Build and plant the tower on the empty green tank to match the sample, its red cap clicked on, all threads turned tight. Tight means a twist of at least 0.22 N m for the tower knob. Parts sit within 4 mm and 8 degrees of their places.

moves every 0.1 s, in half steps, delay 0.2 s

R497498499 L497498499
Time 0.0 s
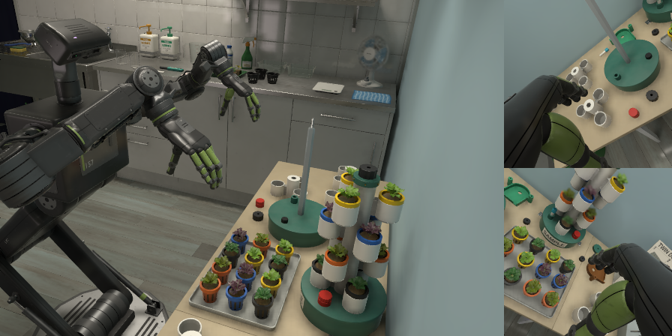C526 R473597442500600500595500469096t515488623i521606624m504606625r487607622l472604602e406575391 L494600560499600500405500530096t515512623i521394624m504394625r487393622l472396602e443594624

hold
R497500502503500501500
R496502505508500502500
R496504508514502503500
R497506509517504503500e494502495
R496506515522504504500e491500494
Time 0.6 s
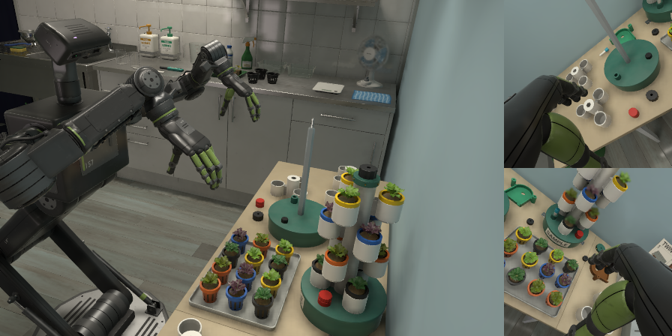C526 R473597443499600504595502469096t515488623i521606624m504606625r487607622l472604602e406576391 L494600560499600500405499530096t515512623i521394624m504394625r487393622l472396602e443594624

R496506519528504505500e494506495
R494508523533506509500e493510493
R495506528538508510500e492510491
R494500531544510511500e490512490
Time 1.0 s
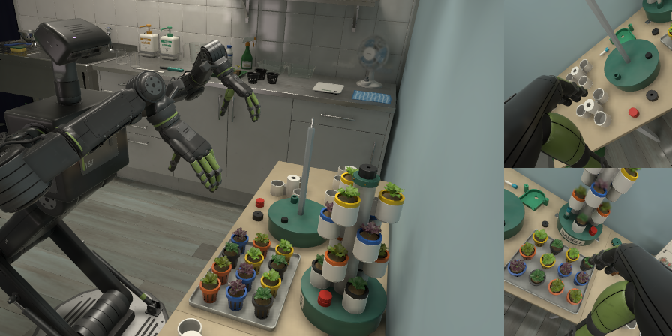C526 R472599448495597522594512468096t515488623i521606624m504606625r487607622l472604602e405577390 L494600560499600500405499530096t515512623i521394624m504394625r487393622l472396602e443594624

R495496532550512512500e487514487
R496490534553514514500e488514489
R497482538557514517500e488516489 L496496498
R498474540563514518500e488516489
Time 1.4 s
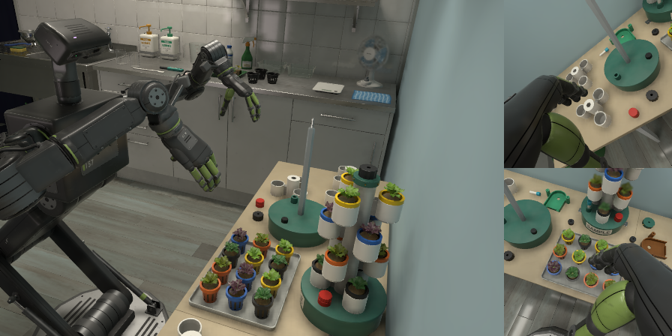C526 R472599456490583555589532468096t515488623i521606624m504606625r487607622l472604602e403579388 L494600560499600500405499530096t515512623i521394624m504394625r487393622l472396602e443594624

R500466543567514517500e490522490
R503454547569510516500e493526490
R504446548572506514500e498528494
R507440546573504511500e502530496
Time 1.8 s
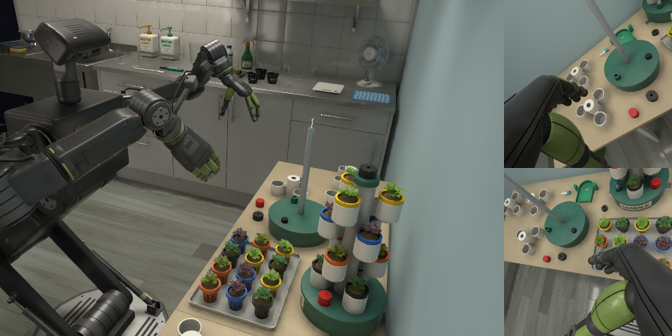C526 R472591467489547588581556480096t515488623i521606624m504606625r487607622l472604602e401583385 L494600560499600500405499530096t515512623i521394624m504394625r487393622l472396602e443594624

R510436539571504508500e506532498
R515432529571506505500e506538498
R522434514571510505500e507542500
R531438496572516509500e504544499
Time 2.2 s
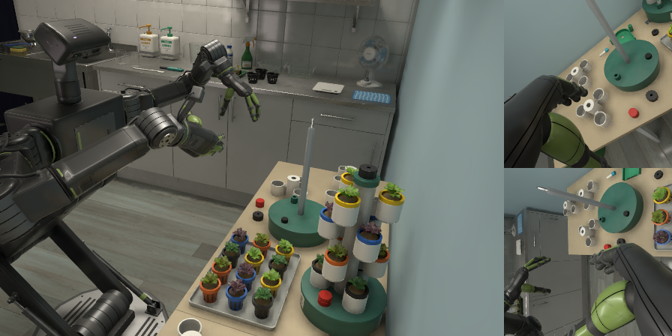C526 R475575477491494599576564511096t515488623i521606624m504606625r487607622l472604602e401589384 L494600560499600500405499530096t515512623i521394624m504394625r487393622l472396602e443594624

R542446476572522514500e506542501
R551460458570528518500e504540502
R554474444562534520500e497536499
R549484437551538518500e493528497
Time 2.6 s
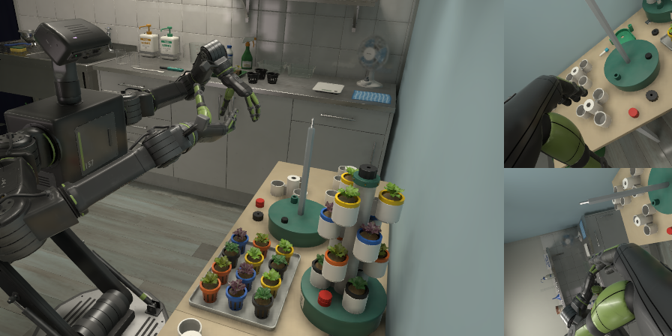C526 R485561474506443582574558534096t515488623i521606624m504606625r487607622l472604602e403598385 L494600560499600500405499530096t515512623i521394624m504394625r487393622l472396602e443594624

R528484442532540512500e489504495
R501480458508540504500e477480487
R475470474485538496500e467458484 Le498498501
R459472482472534498500e459446482
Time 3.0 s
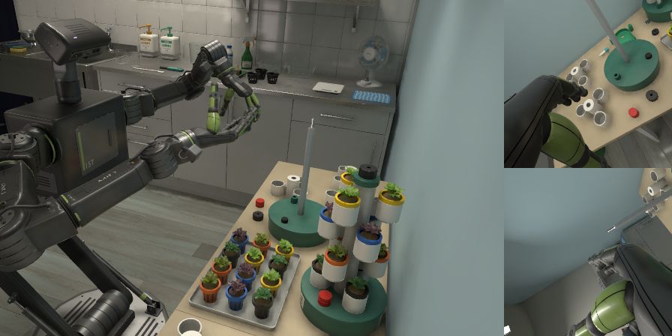C526 R494558460533423555578555530096t515488623i521606624m504606625r487607622l472604602e401603384 L494600560499600500405499530096t515512623i521394624m504394625r487393622l472396602e443594624

R454478478473532506500e448442480
R455482463484532518500e443444483
R456486446503532532500e437448485
R449492433521532541500e431456487
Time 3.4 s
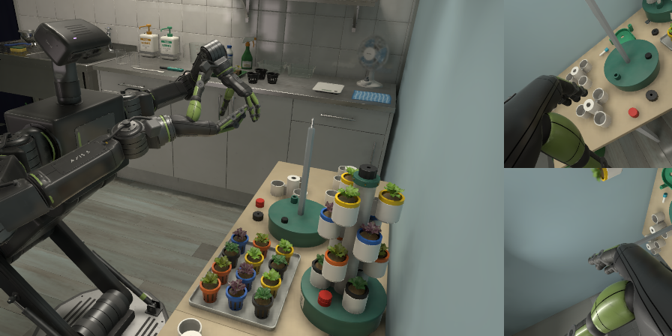C526 R487553455550435557580560499096t515488623i521606624m504606625r487607622l472604602e392592380 L494600560499600500405499530096t515512623i521394624m504394625r487393622l472396602e443594624

R442502429533532545500e428464491
R431516431539532546500e428474494
R423530429542534547500e426486495
R415544408554542548500e420502496
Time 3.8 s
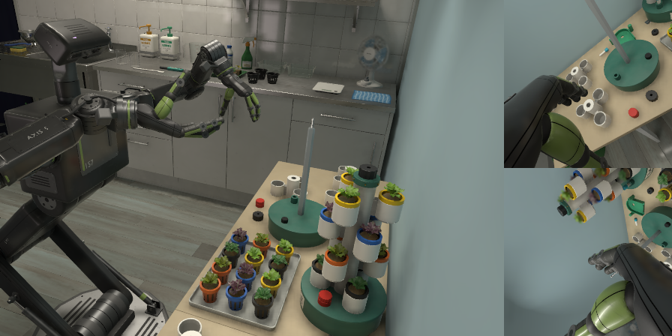C526 R476554440579448532556582494096t515488623i521606624m504606625r487607622l472604602e377583377 L494600560499600500405499530096t515512623i521394624m504394625r487393622l472396602e443594624

R418554369579556545500e415526495
R427554344596564534500e417542499
R436554338601568521500
R435556348598570513500
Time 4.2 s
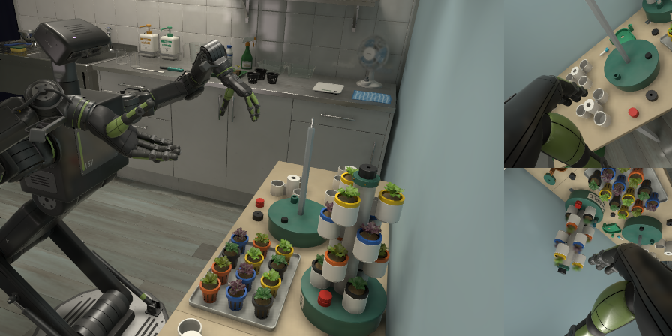C526 R458565415595475481529593524096t515488623i521606624m504606625r487607622l472604602e359584376 L493600560499600500405499530096t515512623i521394624m504394625r487393622l472396602e443594624

R428560363593570509500
R419562378588570505500
R413562394584570503500
R409560412579568502500
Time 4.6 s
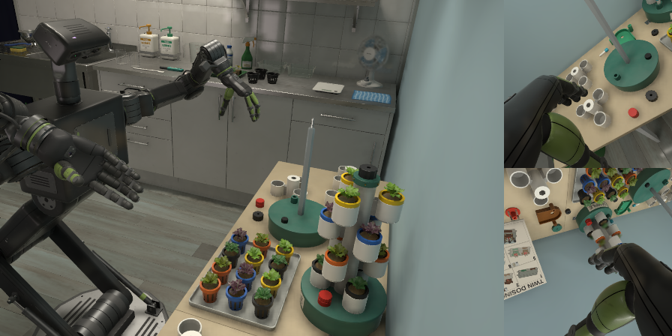C526 R442580381571517432546562564096t515488623i521606624m504606625r487607622l472604602e344595378 L494600560499600500405500530096t515512623i521394624m504394625r487393622l472396602e443594624

R406558426573566501500
R406554441569564499500e440524529
R409550451564560498500
R411546462559558498500
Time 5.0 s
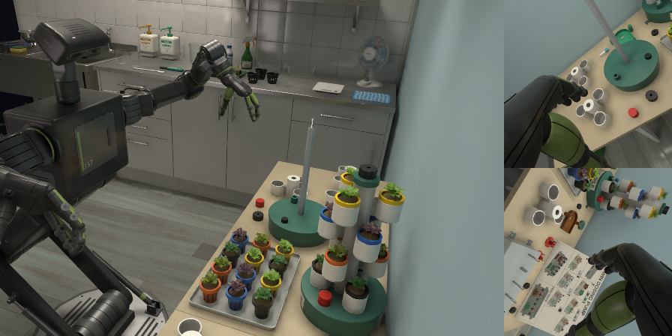C526 R420595363534561428578524558096t515488623i521606624m504606625r487607622l472604602e331603382 L493600560499600500405500530096t515512623i521394624m504394625r487393622l472396602e443594624

R416538473554554497500
R422534481549552498500
R427530485545548498500
R434526489539544497500
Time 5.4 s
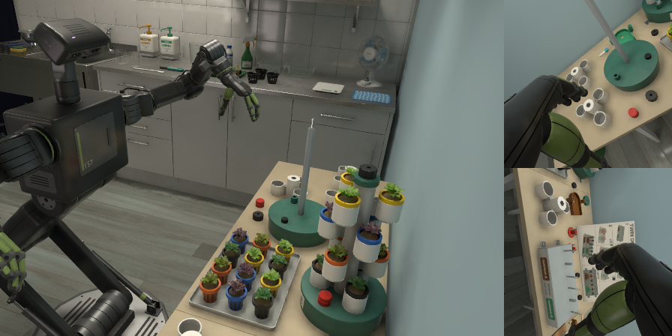C526 R400606356510587452597503526096t515488623i521606624m504606625r487607622l472604602e319607389 L493600560500600500405500530096t515512623i521394624m504394625r487393622l472396602e443594624

R439522493535540498500
R446518496532536497500
R454514497528532498500
R461510500523528499500
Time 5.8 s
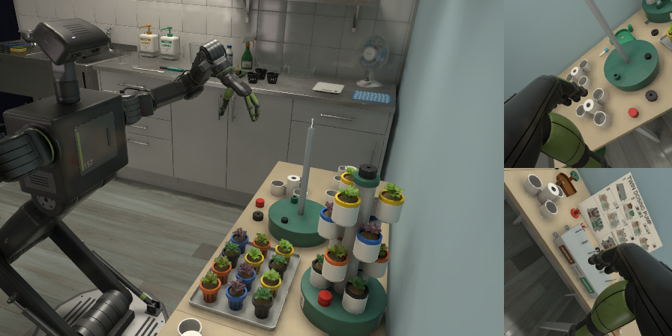C526 R385612355501598479600498493096t515488623i521606624m504606625r487607622l472604602e312610395 L493600560500600500405500530096t515512623i521394624m504394625r487393622l472396602e443594624

R470508501518522498500
R476506500513518498500
R483504500510512500500
R488500501507508500500
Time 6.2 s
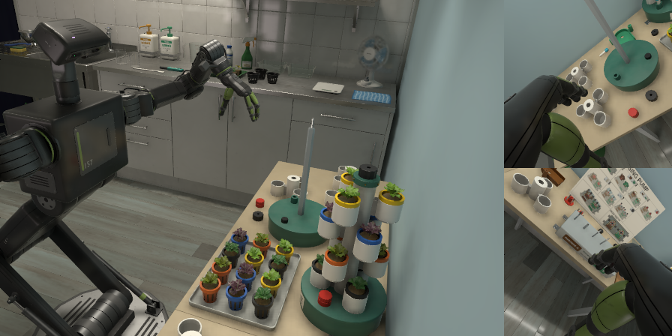C526 R377615356500600495597499474096t515488623i521606624m504606625r487607622l472604602e308611400 L493600560500600500405500530096t515512623i521394624m504394625r487393622l472396602e443594624

hold
hold
R503500501
hold
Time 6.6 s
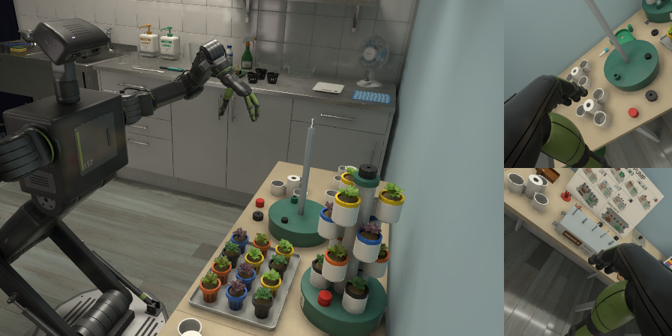C526 R374615356500600500595500469096t515488623i521606624m504606625r487607622l472604602e307611401 L493600560500600500405500530096t515512623i521394624m504394625r487393622l472396602e443594624

hold
hold
R503498501
R504496502
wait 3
R503494501 L503496501
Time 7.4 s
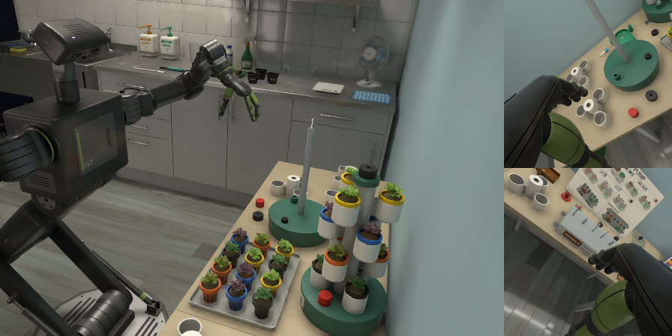C526 R375615356500600500595500469096t515488623i521606624m504606625r487607622l472604602e307611401 L493600560500600500405500530096t515512623i521394624m504394625r487393622l472396602e443594624

R503482501e500478500 L503482501e502486499
R503466501e498462501 L503464501e500466500
R502454499e502454499 L503454501e502458499
R502450499e502454496 L501452502e503458498
R503454501e502460496 L503458501e503460498
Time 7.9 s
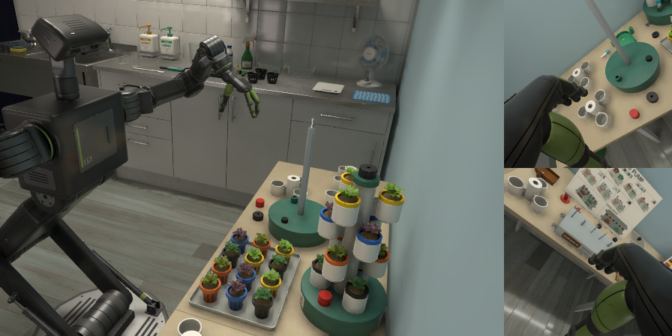C526 R375611356500600500595500469096t515488623i521606624m504606625r487607622l472604602e307607401 L493595560500600500405500530096t515512623i521394624m504394625r487393622l472396602e443590624

R501466502e500468500 L502468499e500466500
R500480500e496474505 L500482500e493472505
hold
hold
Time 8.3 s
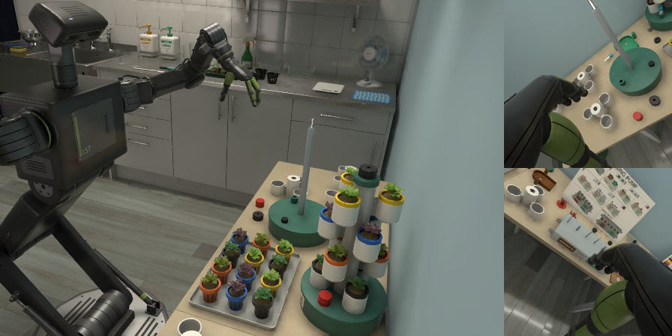C526 R375602356500600500595500469096t515488623i521606624m504606625r487607622l472604602e307598400 L493586560500600500405500530096t515512623i521394624m504394625r487393622l472396602e444581623

hold
hold
L503498501
B503503500
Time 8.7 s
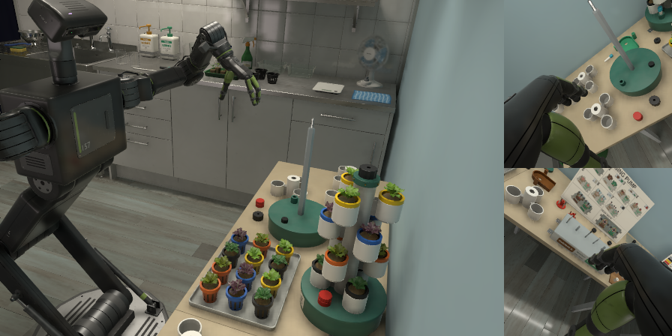C526 R375601356500600500595500469096t515488623i521606624m504606625r487607622l472604602e306597401 L493586560500600500405500530096t515512623i521394624m504394625r487393622l472396602e443580624

B509511500
B518521500
B526530500
B533537500
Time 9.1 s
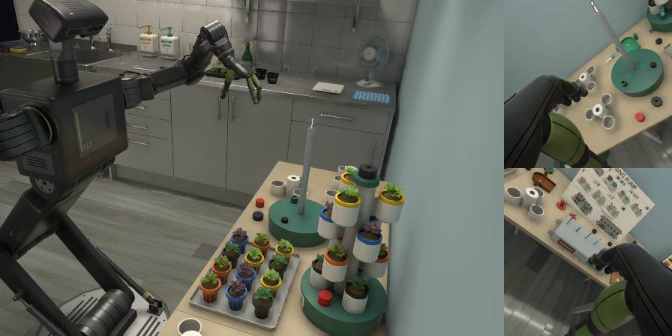C526 R377602357501600500595499469096t515488623i521606624m504606625r487607622l472604602e308597402 L495585561500600500405500530096t515512623i521394624m504394625r487393622l472396602e445580625

B537543500
B540547500
R497500499 B541548500
B541546500
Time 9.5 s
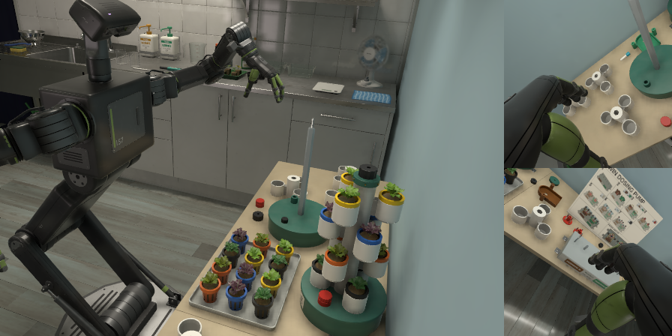C526 R398601370500600500595500469096t515488623i521606624m504606625r487607622l472604602e326596413 L516586574499600500405499530096t515512623i521394624m504394625r487393622l472396602e462580636

B538543501
B533539501
B527532500
B520523500
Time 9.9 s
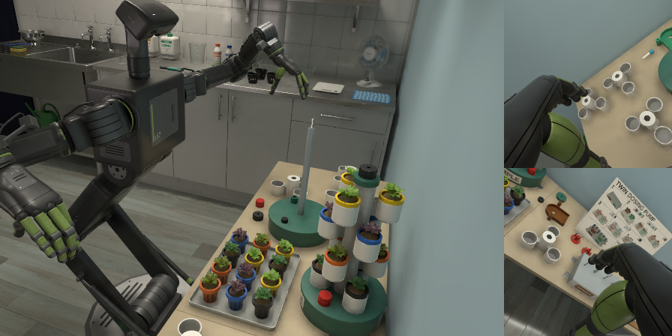C526 R421601383500600500595500469096t515488623i521606624m504606625r487607622l472604602e349597427 L539586587499600500405499530096t515512623i521394624m504394625r487393622l472396602e486580649

B512514500
hold
hold
hold
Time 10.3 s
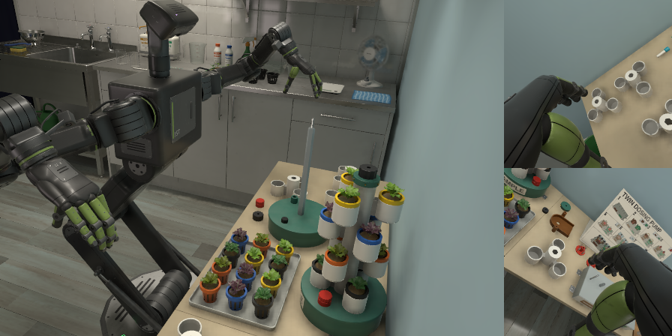C526 R431601390500600499595500469096t515488623i521606624m504606625r487607622l472604602e361597434 L549586594499600500405499530096t515512623i521394624m504394625r487393622l472396602e498580657

hold
hold
hold
hold
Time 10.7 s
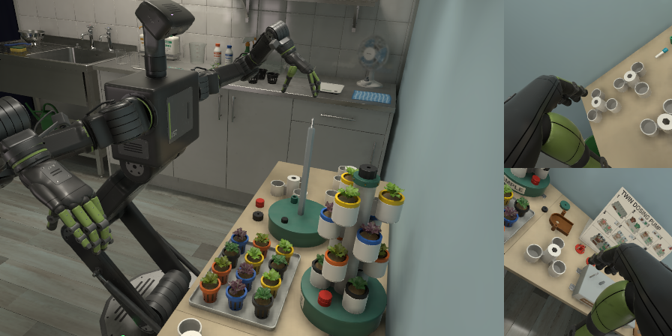C526 R429601389500600500595500469096t515488623i521606624m504606625r487607622l472604602e361597434 L548585593500600500405500530096t515512623i521394624m504394625r487393622l472396602e498580657

hold
hold
hold
Lr500504501
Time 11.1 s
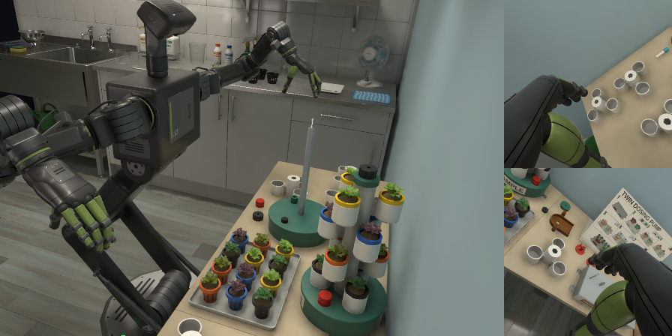C526 R430601389500600500595500469096t515488623i521606624m504606625r487607622l472604602e361597434 L548586593499600500405500530096t515512623i521394624m504394625r487393622l472396602e498580657

Li501500500m501500500r500524499l501512505
Li502500500m502500500r501557481l504543504
Li502500500r502559455l507562480
Lr503537450l505549456
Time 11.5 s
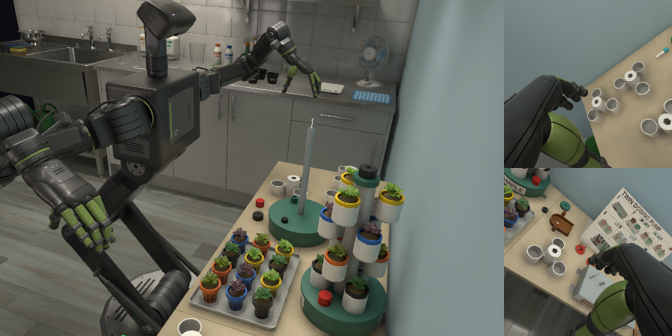C526 R430601389500600500595500469096t515488623i521606624m504606625r487607622l472604602e361597434 L548586593500600500405500530096t515512623i522394624m505394625r487410622l473404606e498580657

Lr501511468l503521457
Ll500501476
Lr500500498l500499493
L498508494500504500500t500492501i501511501m500508500r500499496l500500497
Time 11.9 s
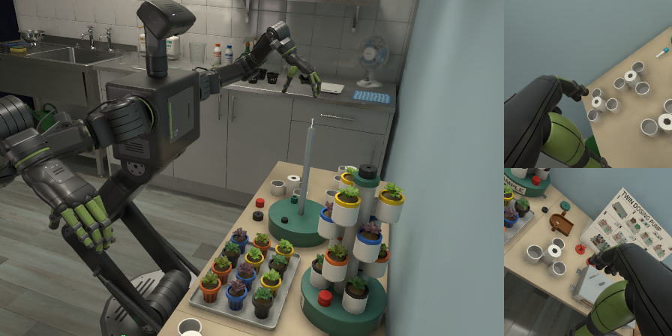C526 R430601389500600500595500469096t515488623i521606624m504606625r487607622l472604602e361597434 L548586593500600500405500530096t515512623i523394624m506394625r490461571l478462564e498580657

L485532479500518500500t500488501i501515501m500512500
L475554464500530500500t500487501i500513500m500512500l501500499
L471564457500534500500t500488500i500511500m500512500
L470568455500536500500t500487500i500512500m500512500
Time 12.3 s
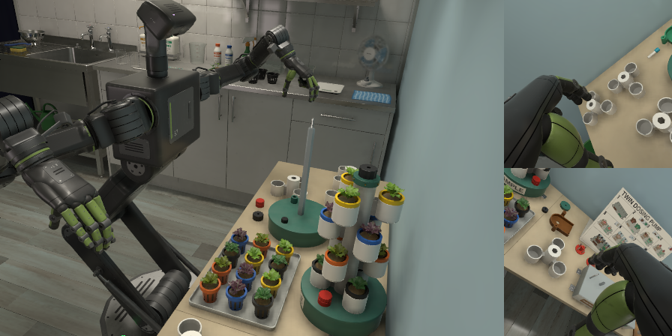C526 R430601389500600500595500469096t515488623i521606624m504606625r487607622l472604602e361597434 L546590590500600500408500539082t515503624i524407625m506403625r490460567l478461560e497581658

L468568454500538500500t500488500i500512500m500512500
L468568454498536501500t500489500i500505500m500511500
L468568454498536501500t500496500i500504500m500505500
L468568454500536500500t500497500m500504500
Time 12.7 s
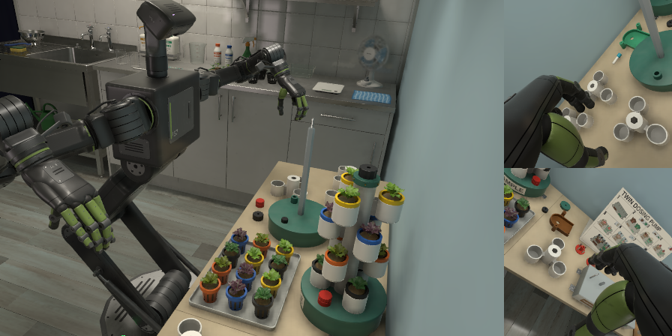C526 R430601389500600500595500469096t515488623i521606624m504606625r487607622l472604602e361597434 L539605580500600501422500562053t515488624i524421625m506418625r490460567l479461560e493583660

L470568453500536500500t500500499m500501500
L470568453498538501500t500493499i500504499m500504499r500500498l500500499
L470566455498538501500t500499500i500501500m500501500r500500499l500499500
L470566455499536498500i500499500l500500501
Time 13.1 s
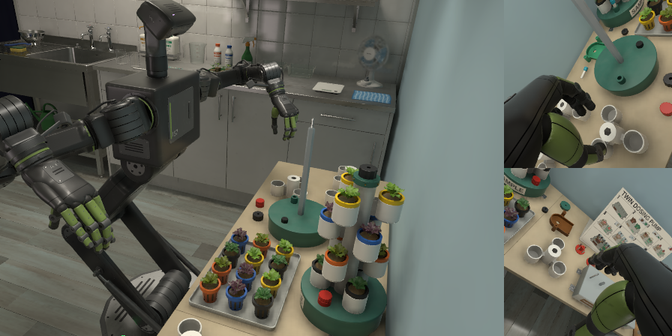C526 R430601389500600500595500469096t515488623i521606624m504606625r487607622l472604602e361597434 L532620569500600501442499581045t515484624i524424625m506423625r490460566l479461560e494587659

L470568455499536498500r500500501l500500501e525520483
L470568455500536500500
L471568454500536500500
L471574457498536501500
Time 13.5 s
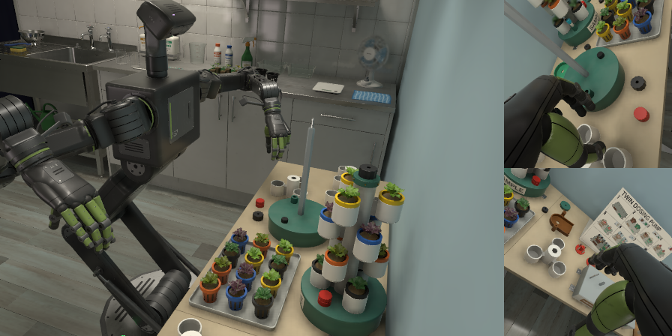C526 R430601389500600500595500469096t515488623i521606624m504606625r487607622l472604602e361597434 L524635559500600500467500594044t515483624i524424625m506424625r490460566l478461560e499591656

L473584460498532501500
L477588467500526500500
L488584482500516500500
L497568495499506498500
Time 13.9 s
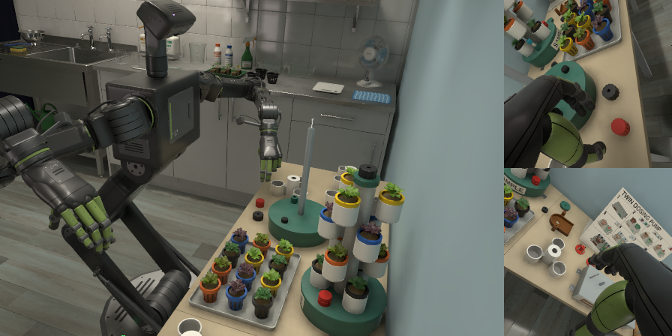C526 R430601389500600500595500469096t515488623i521606624m504606625r487607622l472604602e361597434 L518653550500600500492500600044t515483624i524424625m506424625r490460566l478461560e506600649

L500536500
hold
hold
hold
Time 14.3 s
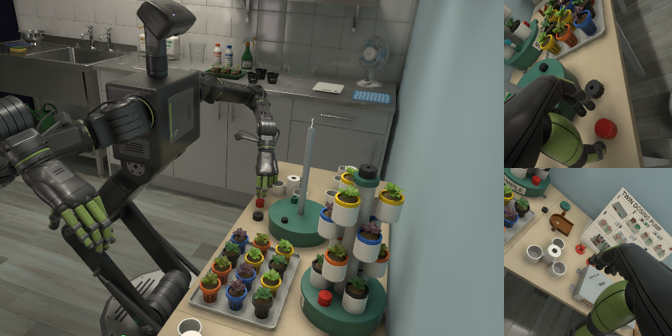C526 R430601389500600500595500469096t515488623i521606624m504606625r487607622l472604602e361597434 L517664548501600500497500600044t515483624i524424625m506424625r490460566l478461560e507606646

hold
hold
L504498502
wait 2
L502516499499500503500
L499532496
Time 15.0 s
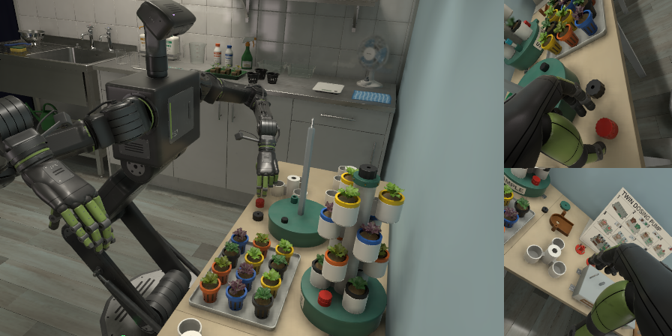C526 R430601389500600500595500469096t515488623i521606624m504606625r487607622l472604602e361597434 L517664548501600500497500600044t515483624i524424625m506424625r490460566l478461560e507606646

L498536494
L501532497
L500528500
L501526502
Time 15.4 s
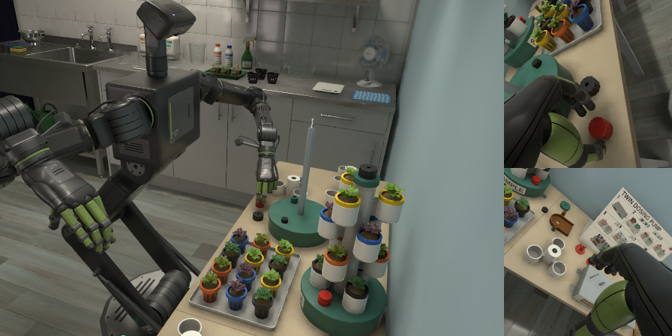C526 R430601389500600500595500469096t515488623i521606624m504606625r487607622l472604602e361597434 L517670547499600500497500600044t515483624i524424625m506424625r490460566l478461560e508609644

L501516502
hold
hold
hold
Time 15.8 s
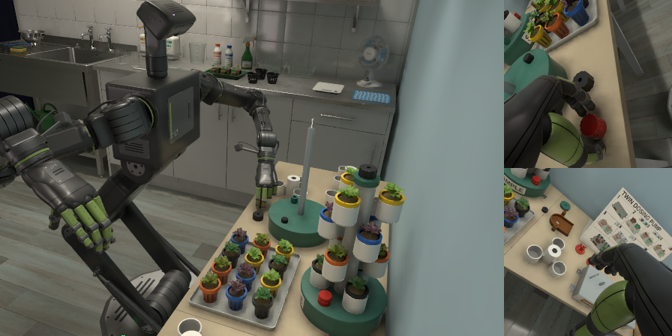C526 R430601389500600500595500469096t515488623i521606624m504606625r487607622l472604602e361597434 L517675547499600500497500600044t515483624i524424625m506424625r490460566l478461560e507611644

Lt500495500i500505500m501505500
hold
Lt500495500m500505500
Lt500496500i500504500m500505500
Lt500496500i500504500m500505500
Lt500496500i500504500m500505500
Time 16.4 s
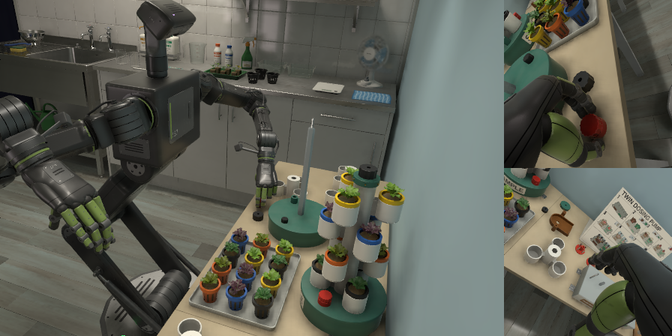C526 R430601389500600500595500469096t515488623i521606624m504606625r487607622l472604602e361597434 L517675547499600500497500600035t515478624i524428625m507429625r490460566l478461560e507611644

Lt500496500i500504500m500505500
Lt500501500i500504500m500500499
Li500505500m500500499
Lt500493499i499502500m500504499
